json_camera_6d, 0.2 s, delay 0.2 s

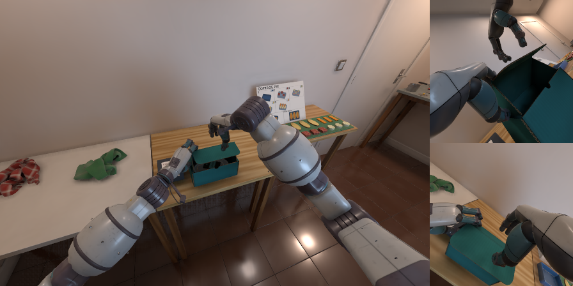R 16 -12 698, -9 66 75, -46 -69 56, 66, tips 22 15 153, 30 101 155, 6 101 155. L -111 62 760, 21 -4 98, -31 94 10, 62, tips 21 -18 153, 30 -100 155, 6 -101 155. Base. Head -7 39. Camera 681, 0 -78 -63
{"right": {"position": [0.016, -0.012, 0.698], "rotation": [-0.885, 0.294, -0.362, -0.458, -0.691, 0.560], "gripper": 0.066, "thumb": [0.022, 0.015, 0.153], "index": [0.030, 0.101, 0.155], "middle": [0.006, 0.101, 0.155]}, "left": {"position": [-0.111, 0.062, 0.760], "rotation": [0.926, 0.327, -0.188, -0.312, 0.945, 0.102], "gripper": 0.062, "thumb": [0.021, -0.018, 0.153], "index": [0.030, -0.100, 0.155], "middle": [0.006, -0.101, 0.155]}, "base": [0.000, 0.000, 0.000], "head": [-0.122, 0.681]}

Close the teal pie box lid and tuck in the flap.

{"right": {"position": [-0.009, 0.022, 0.718], "rotation": [-0.912, 0.274, -0.306, -0.408, -0.686, 0.602], "gripper": 0.065, "thumb": [0.022, 0.015, 0.153], "index": [0.030, 0.101, 0.155], "middle": [0.006, 0.101, 0.155]}, "left": {"position": [-0.112, 0.066, 0.765], "rotation": [0.926, 0.326, -0.189, -0.313, 0.945, 0.098], "gripper": 0.081, "thumb": [0.023, 0.002, 0.152], "index": [0.030, -0.098, 0.155], "middle": [0.006, -0.101, 0.155]}, "base": [0.000, 0.000, 0.000], "head": [-0.123, 0.681]}
